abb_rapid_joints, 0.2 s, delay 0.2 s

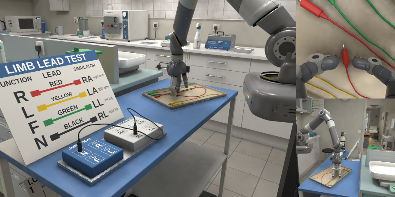R joints 17 42 -31 109 21 44 17, 444 -347 17, -1 -1 -100, -12 -99 1, 22, tips 0 -24 158, 30 125 157, 0 21 160, -30 125 157. Torso joints 790. Base. Camera 299 857 409, 22 -92 -33, -97 -24 1
MoveAbsJ [16.9,41.9,-30.9,108.9,21.2,44.3,17.5], vmax, fine, tool0;
g_MoveTo 21.9;
Set_thumb [0.0,-24.0,157.7];
Set_index [30.3,124.8,156.9];
Set_middle [0.0,21.2,159.9];
Set_ring [-30.3,125.1,156.5];
Set_torso [790.0];
Set_base [0.0,0.0,0.0];

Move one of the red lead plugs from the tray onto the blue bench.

MoveAbsJ [17.6,43.1,-30.0,108.8,22.5,42.8,17.2], vmax, fine, tool0;
g_MoveTo 22.2;
Set_thumb [0.0,-24.6,156.9];
Set_index [30.3,124.6,157.6];
Set_middle [0.0,21.9,159.6];
